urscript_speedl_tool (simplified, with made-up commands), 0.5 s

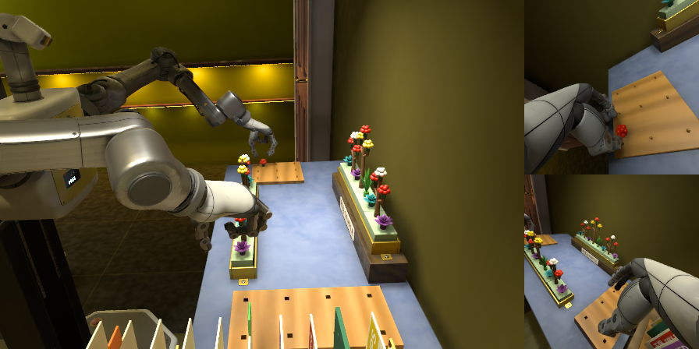R -72 355 532, -6 94 33, 91 -8 40, 69, tips 12 9 134, 26 93 136, 7 93 135, -11 43 71. L -23 531 1340, 0 100 0, -95 0 -30, 36, tips 14 -25 134, 26 -77 136, 7 -77 135, -11 -43 71. Base. Camera 586, -2 42 91, 100 5 0

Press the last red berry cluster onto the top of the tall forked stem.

right: speedl(in_tool([0.000, 0.000, 0.000, 0.00, 0.00, 0.00]), a=5)
right: rq_move(86)
right: set_thumb([0.000, 0.000, 0.000])
right: set_index([0.000, 0.000, 0.000])
right: set_middle([0.000, 0.000, 0.000])
right: set_ring([0.000, 0.000, 0.000])
left: speedl(in_tool([0.005, 0.000, 0.020, 0.00, 0.00, 0.02]), a=5)
left: rq_move(167)
left: set_thumb([0.000, 0.000, 0.000])
left: set_index([0.000, 0.000, 0.000])
left: set_middle([0.000, 0.000, 0.000])
left: set_ring([0.000, 0.000, 0.000])
set_base([0.000, 0.000, 0.000])
